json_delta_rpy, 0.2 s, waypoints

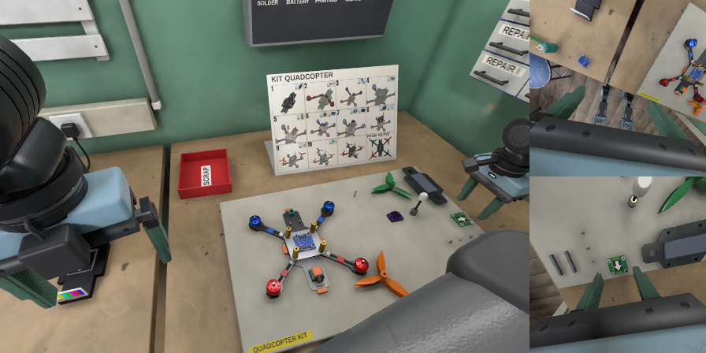R 314 -672 892, 0 1 -100, 98 -18 0, 52. L 360 68 1097, 0 0 -100, 0 -100 0, 110. Base. Head -25 43. Camera 164 -35 1369, 66 -31 -68, -42 -91 0

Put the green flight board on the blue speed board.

{"right": {"position": {"x": 0.2, "y": 0.2, "z": -0.5}, "rotation": {"roll": -0.3, "pitch": 0.1, "yaw": -0.6}}, "left": {"position": {"x": -0.1, "y": -0.2, "z": -0.3}, "rotation": {"roll": 0.1, "pitch": 0.1, "yaw": -0.1}}, "base": {"forward": 0.3, "left": -0.5, "turn_left": 0.0}}
